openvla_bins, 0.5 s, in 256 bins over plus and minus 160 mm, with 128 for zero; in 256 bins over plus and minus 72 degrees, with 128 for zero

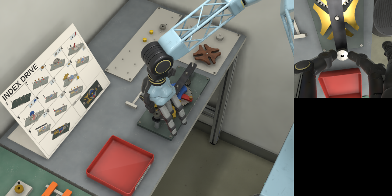R 39 52 1609, 2 64 77, 76 48 -43, 22, tips 0 -25 176, 30 96 176, 0 20 178, -30 98 175. Base. Camera 1371, 0 -63 -78

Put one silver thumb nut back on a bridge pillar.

128 129 129 128 139 142 13 128 128 128 128 128 128 128 128 128 128 128 128 128 128 128
